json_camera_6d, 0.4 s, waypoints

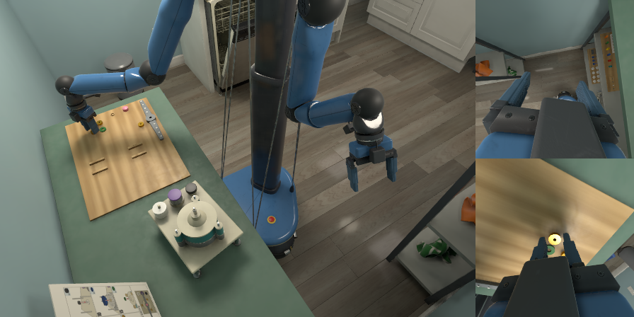R -624 -128 1287, 4 63 77, -88 -34 33, 34. L 370 61 825, 25 87 42, -96 26 2, 94. Base. Camera 930, -4 -63 -78
{"right": {"position": [-0.624, -0.128, 1.287], "rotation": [-0.472, 0.694, -0.543, -0.881, -0.344, 0.325], "gripper": 0.034}, "left": {"position": [0.370, 0.061, 0.825], "rotation": [0.088, 0.407, -0.909, -0.965, 0.263, 0.024], "gripper": 0.094}, "base": [0.000, 0.000, 0.000]}

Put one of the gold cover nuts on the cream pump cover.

{"right": {"position": [-0.624, -0.119, 1.298], "rotation": [-0.474, 0.693, -0.543, -0.880, -0.346, 0.326], "gripper": 0.034}, "left": {"position": [0.370, 0.061, 0.825], "rotation": [0.088, 0.407, -0.909, -0.964, 0.263, 0.024], "gripper": 0.094}, "base": [0.000, 0.000, 0.000]}
